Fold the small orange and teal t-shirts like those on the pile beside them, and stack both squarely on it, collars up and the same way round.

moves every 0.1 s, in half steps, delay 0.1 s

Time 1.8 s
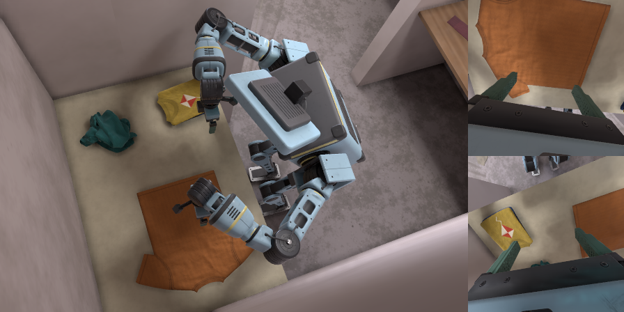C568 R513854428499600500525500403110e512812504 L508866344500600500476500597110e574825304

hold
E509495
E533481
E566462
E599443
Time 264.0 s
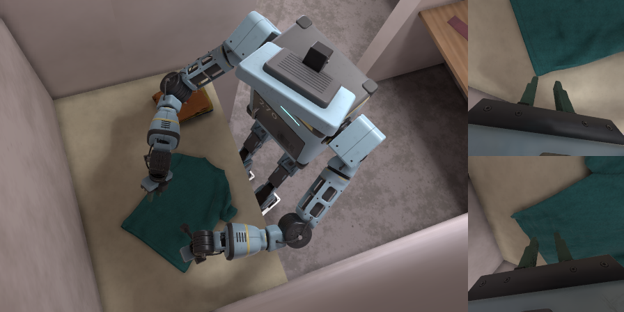C568 R465890359485593465568535564032e482845455 L503890305483598493589518541032e588837320

B503501482
B506502468
R498502501502500499500 B508503455
B510503445
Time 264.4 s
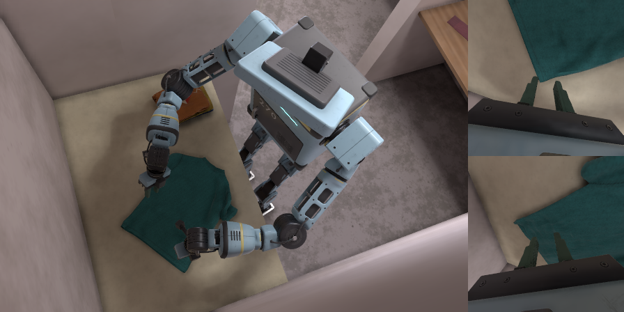C568 R460890366483593466572535559032e483845462 L493890310483598494592518535032e577837319

B512504437
B513504430
B513504426
B513504425
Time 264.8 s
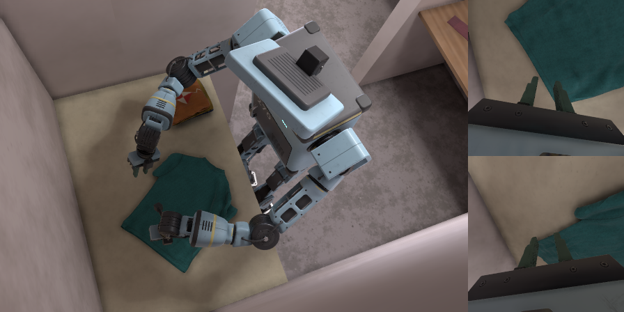C568 R448890386478593470582534546032e487845474 L472890324482598497597518519032e558837319

B513504428
B512504431
B511504438
B510503446
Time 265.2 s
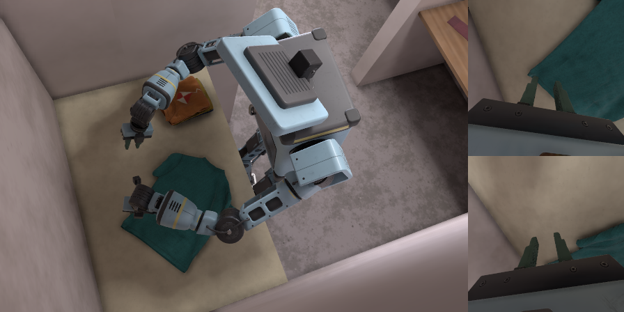C568 R438891416471593476590534525032e498845494 L445890351482598502598518494032e526837325

B508503457
B505502469
B503501482
hold
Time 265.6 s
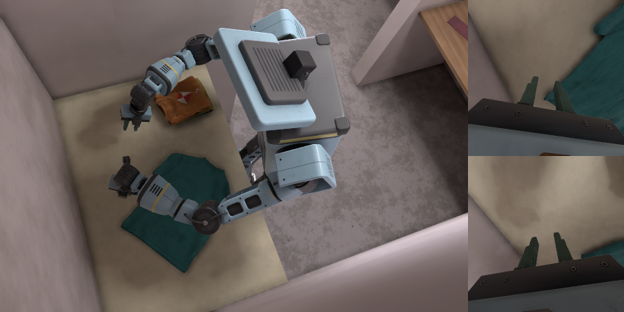C568 R436891432469593480593534514032e504845501 L435890366483598504597518483032e514837330

hold
hold
hold
hold
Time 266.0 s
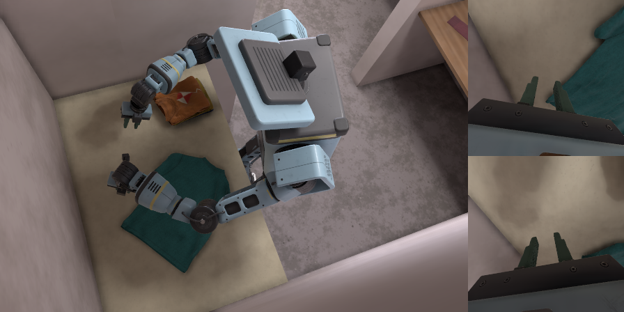C568 R436890432469593480593534514032e504845501 L435890367482598504597518482032e514837330

R525504484501500496500 L507504481498506499500
R551510468500502494500 L515508463494514498500
R560512461500502494500 L520510454494516498500
R559510463500502494500 L520510454494516498500
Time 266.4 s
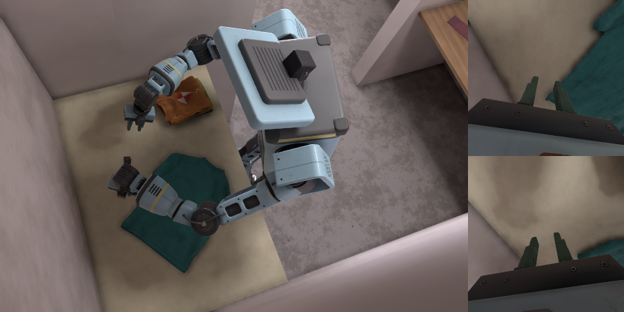C568 R443892428471594480594532513032e505848500 L437891362484599503596517476032e516837325

R559512463501502492500 L517510455494516498500
R560512461501502492500 L517510455494516498500
R558510460501502492500 L517508455494516498500
R559512463501502492500 L519510456494516498500
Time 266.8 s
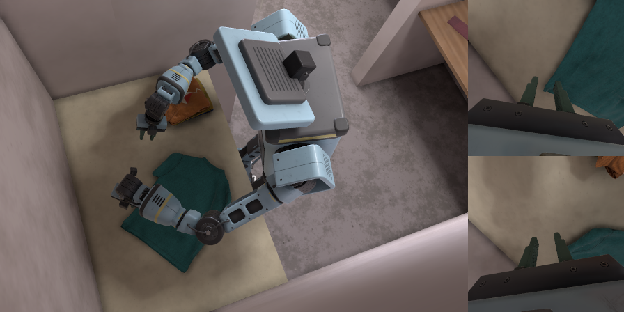C568 R456894420476595481596527512032e507851496 L441893352485599500592514464032e520837318

R559512463501502492500 L519510458494516498500
R559512463503502493500 L517510455494516498500
R559510463502502494500 L517508455494516498500
R554508465500502494500 L517508457494514498500
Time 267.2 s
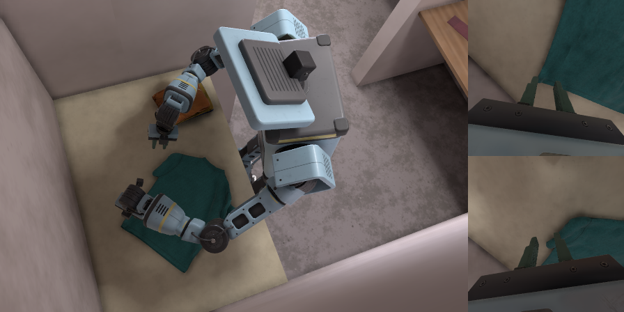C568 R469896412481597483597521510032e510855490 L445895342486599498587511452032e524837312

R534506479 L510506474
L503502493500502500500
hold
hold
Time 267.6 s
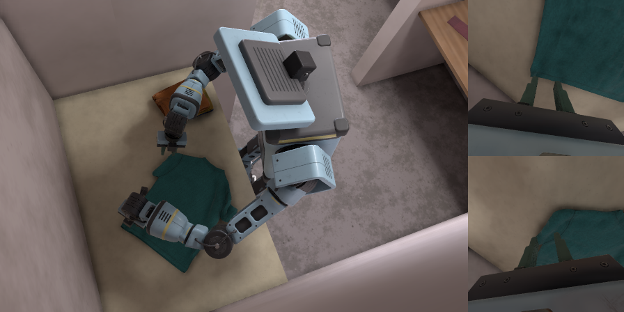C568 R475897408483597483598519509032e511857489 L447896337487599497585510447032e526837310

R501500498502484501500
R500500494504470501500
R500500494504464501500
R502502494504464501500
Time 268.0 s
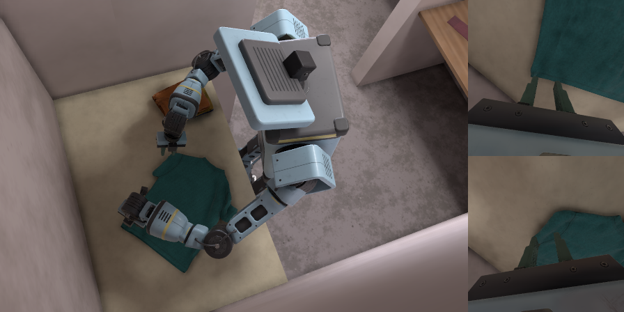C568 R475897407485597482595519524032e509855489 L447896337487599497585510447032e526837310

R502502494504464501500
R500502494504464501500
R500502494505464504500
R502502494505464504500
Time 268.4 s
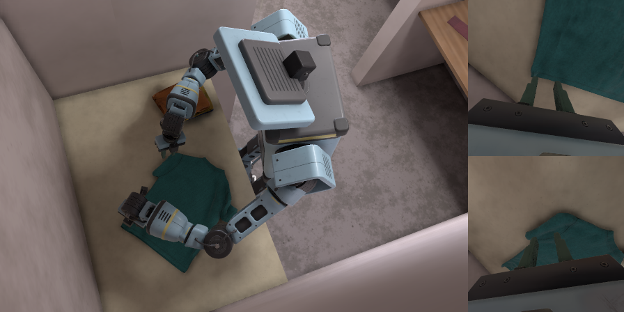C568 R475898406488598482585519550032e506852488 L447896337487599497585510448032e526837310

R502504494504464501500
R501504496504466501500
R501504496504466501500
R501504496504464501500
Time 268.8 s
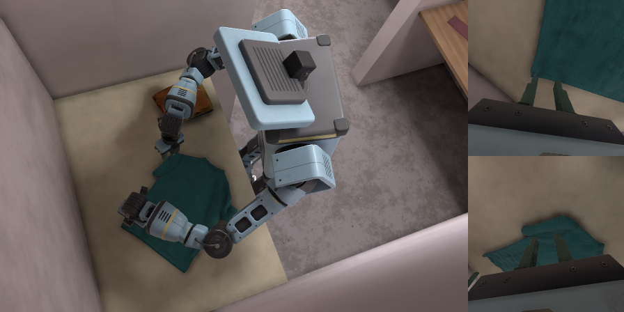C568 R475899405492598482568519571032e504849487 L447896337487599497585510448032e526837310

R501504496504464501500
R501504496504464501500
R501506496503466503500
R500504496503466503497
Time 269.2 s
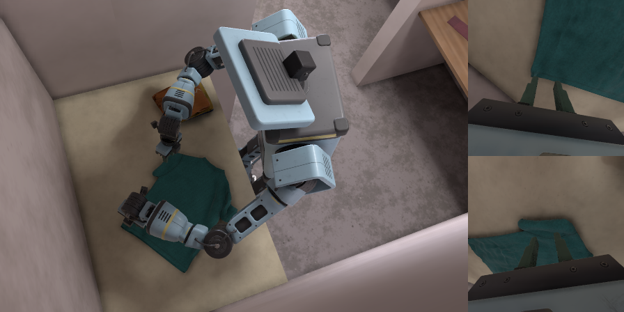C568 R476900404495599484545517588032e502847486 L447896337487599497585510448032e526837310

R501506498506464502500
R501506498506464502500
R501506498504464501500
R501506496504466501500
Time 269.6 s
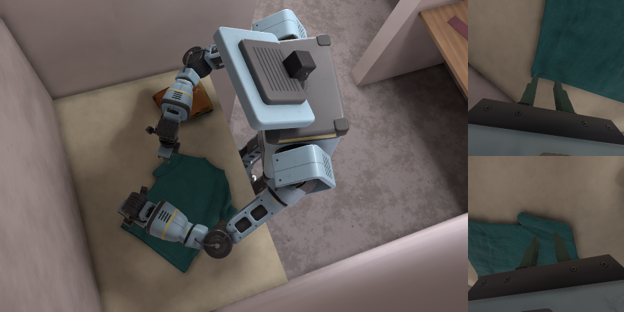C568 R476901404497599486523514596029e501845485 L447896337487599497585510448032e526837310

R501506496503466503500
R501506498503464503500
R500508500506464502500
R501508498506464502500
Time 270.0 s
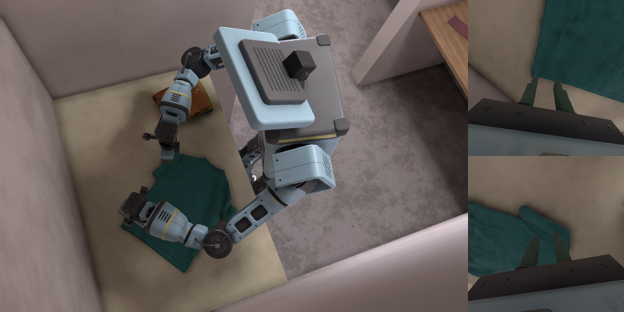C568 R476903403500599489493511599029e499843482 L447896337487599497585510448032e526837310

R501508498504464501500
R501506498504466501500
R500506500503464503500
R500508500503464503500
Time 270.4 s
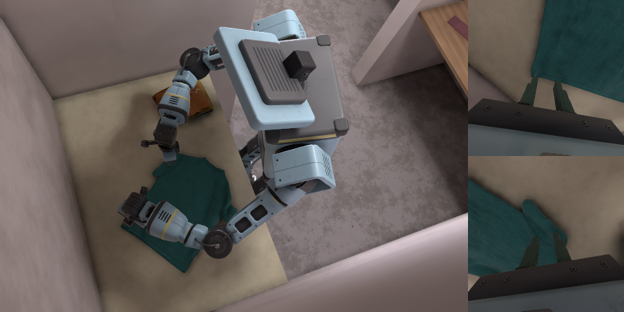C568 R476904403501600492469508595029e499841480 L447896337487599497585510448032e526837310

R500508500506466502500
R502508501506466502500
R500510500504468501500
R500512500502474501500
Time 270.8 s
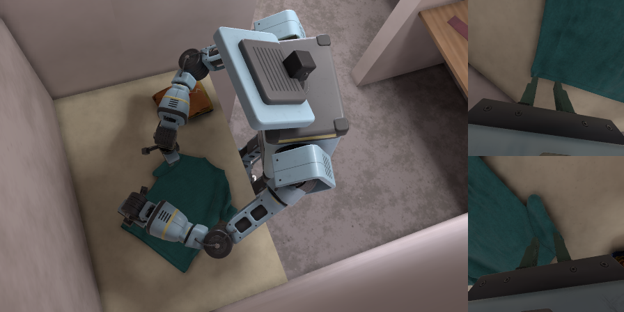C568 R476906403501600496442504582029e498840478 L447896337487599497585510448032e526837310

R500512500502476501500
R500514500503478503500
R500516500503478503500
R501516498502476501500
